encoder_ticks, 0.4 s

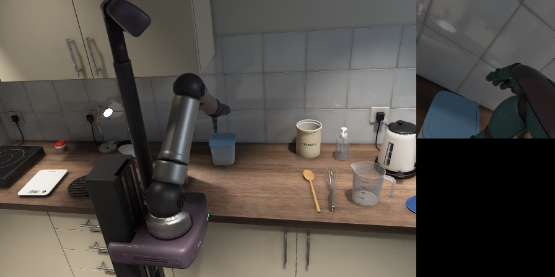R joints -79 44 10 80 72 -1 -74, 84 712 251, -6 33 -94, 8 94 33, 96, tips 15 -13 123, 21 106 124, 4 107 125, -13 107 122, -27 101 104. Torso joints 845. Camera 422 -774 989, -23 85 -48, 97 20 -10
1147,2551,2158,2958,2867,2042,1209,96,15,-13,123,21,106,124,4,107,125,-13,107,122,-27,101,104,845

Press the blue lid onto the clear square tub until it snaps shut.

done
